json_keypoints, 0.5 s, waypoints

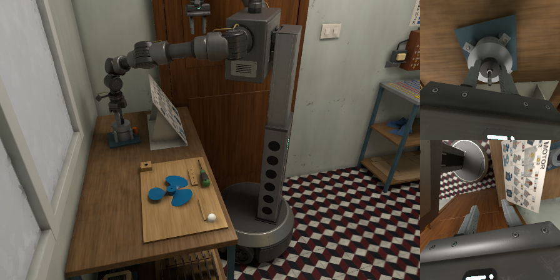R 309 44 533, 0 0 -100, 82 58 0, 48. L 663 301 115, 0 0 -100, 28 -96 0, 37. Base. Camera -280 1459 842, 30 -80 -52, -94 -35 -2
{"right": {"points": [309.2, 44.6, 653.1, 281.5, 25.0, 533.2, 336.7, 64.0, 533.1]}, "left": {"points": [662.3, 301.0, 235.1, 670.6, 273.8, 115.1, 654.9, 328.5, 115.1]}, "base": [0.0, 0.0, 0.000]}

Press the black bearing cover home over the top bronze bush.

{"right": {"points": [312.2, 45.9, 652.9, 284.2, 26.2, 533.0, 339.5, 65.1, 532.8]}, "left": {"points": [662.9, 301.5, 239.8, 669.5, 278.3, 119.8, 656.4, 324.5, 119.8]}, "base": [0.0, 0.0, -0.001]}
